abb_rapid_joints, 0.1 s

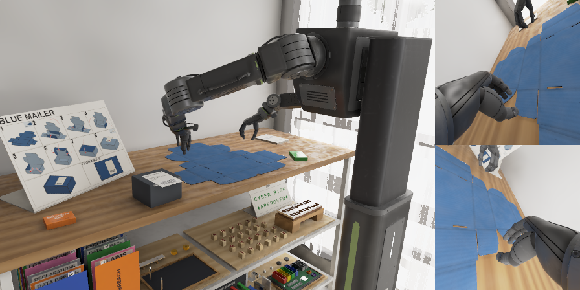R joints 49 39 -63 72 83 -41 -33, 605 -175 71, 7 8 -99, 65 75 11, 27, tips 13 19 105, 17 59 105, 4 59 105, -10 60 102, -23 61 92. L joints 62 43 -86 74 96 -30 -32, 600 178 73, 8 -8 -99, -64 76 -11, 26, tips 13 -20 104, 17 -59 105, 3 -59 105, -10 -59 102, -23 -61 92. Torso joints 798. Base. Camera -535 965 487, 74 -62 -27, -64 -77 2
T_ROB_R: MoveAbsJ [49.4,38.9,-62.9,71.9,83.5,-40.7,-33.2], vmax, fine, tool0;
T_ROB_R: g_MoveTo 27.0;
T_ROB_R: Set_thumb [12.5,19.3,104.8];
T_ROB_R: Set_index [17.5,59.0,105.3];
T_ROB_R: Set_middle [3.5,58.8,105.0];
T_ROB_R: Set_ring [-10.3,59.6,102.2];
T_ROB_R: Set_little [-23.3,61.0,91.9];
T_ROB_L: MoveAbsJ [62.0,42.9,-85.5,73.9,96.3,-30.0,-32.2], vmax, fine, tool0;
T_ROB_L: g_MoveTo 25.9;
T_ROB_L: Set_thumb [12.6,-20.3,104.4];
T_ROB_L: Set_index [17.5,-58.9,105.1];
T_ROB_L: Set_middle [3.4,-58.7,104.8];
T_ROB_L: Set_ring [-10.3,-59.3,102.1];
T_ROB_L: Set_little [-23.2,-60.9,91.7];
Set_torso [798.2];
Set_base [0.0,0.0,0.0];

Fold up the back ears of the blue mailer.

T_ROB_R: MoveAbsJ [49.9,38.8,-63.0,71.8,83.5,-41.6,-33.1], vmax, fine, tool0;
T_ROB_R: g_MoveTo 26.8;
T_ROB_R: Set_thumb [12.6,19.5,104.8];
T_ROB_R: Set_index [17.4,58.3,105.4];
T_ROB_R: Set_middle [3.6,58.8,105.2];
T_ROB_R: Set_ring [-10.3,59.9,102.2];
T_ROB_R: Set_little [-23.2,60.8,91.9];
T_ROB_L: MoveAbsJ [63.0,41.8,-86.5,71.7,99.3,-30.5,-35.0], vmax, fine, tool0;
T_ROB_L: g_MoveTo 25.5;
T_ROB_L: Set_thumb [12.5,-20.2,104.5];
T_ROB_L: Set_index [18.0,-58.9,105.2];
T_ROB_L: Set_middle [3.0,-59.3,105.1];
T_ROB_L: Set_ring [-10.3,-59.4,102.2];
T_ROB_L: Set_little [-23.2,-60.8,91.7];
